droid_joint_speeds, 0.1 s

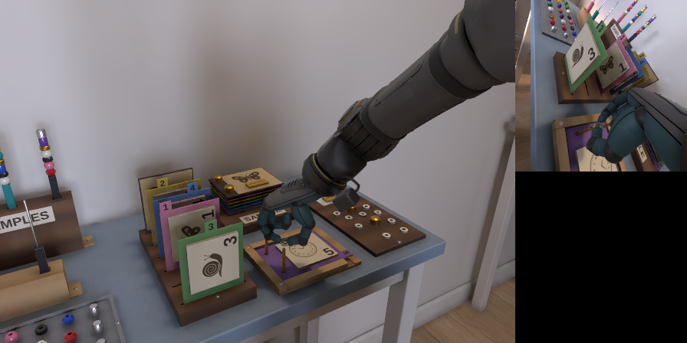R joints 26 4 7 122 48 40 -88, 446 -33 60, 0 1 -100, 82 57 0, 3, tips 14 27 90, 15 49 91, 5 37 55. Torso joints 425. Base. Camera 48 268 399, 77 -50 -40, -55 -84 -2

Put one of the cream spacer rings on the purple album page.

[0.00, 0.02, 0.01, 0.06, 0.07, -0.06, -0.09, 1.00, 0.000, 0.000, 0.000, 0.000, 0.000, 0.000, 0.000, 0.000, 0.000, 0.000, 0.000, 0.000, 0.00]
